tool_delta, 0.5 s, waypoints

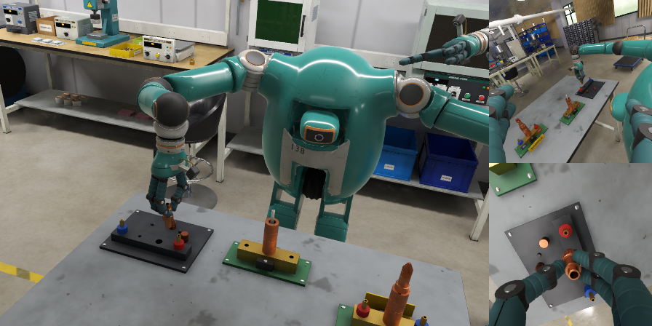R -139 549 794, -4 100 -6, -59 -7 -80, 8, tips 0 -13 145, 12 10 147, -12 13 147. L 470 231 1039, -89 19 -41, -33 34 88, 126, tips 0 75 145, 12 -74 147, -12 -74 147. Base. Camera 681, 3 47 88, 100 -6 0

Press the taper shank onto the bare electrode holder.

R589452446500497535492t500518491i500489495m500485493 L500500499499499499500 B500500500
